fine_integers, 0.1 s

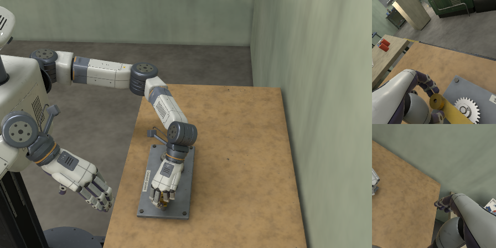R 455 -297 358, 0 0 -100, 100 0 0, 96, tips 15 -12 123, 21 106 124, 4 106 125, -13 107 122, -28 104 102. L 553 -35 72, 0 1 -100, 28 96 1, 35, tips 15 -22 124, 24 -72 125, 7 -71 125, -10 -40 65, -22 -40 58. Camera 840 -865 1105, -19 74 -64, 97 23 -1
45546,-29719,35795,22211,22217,3,9600,1496,-1204,12306,2111,10565,12424,396,10633,12532,-1254,10668,12163,-2809,10438,10222,55342,-3514,7242,-4428,-31083,-200,3475,1492,-2176,12408,2397,-7159,12499,655,-7142,12504,-1009,-4010,6507,-2178,-3975,5804

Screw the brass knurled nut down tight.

45545,-29841,35756,22224,22207,1,9600,1492,-1200,12307,2112,10562,12425,393,10631,12533,-1256,10666,12164,-2810,10436,10223,55267,-3696,7299,2134,-31327,-61,3479,1473,-2160,12408,2396,-7164,12497,658,-7126,12502,-1012,-4010,6591,-2156,-3970,5824
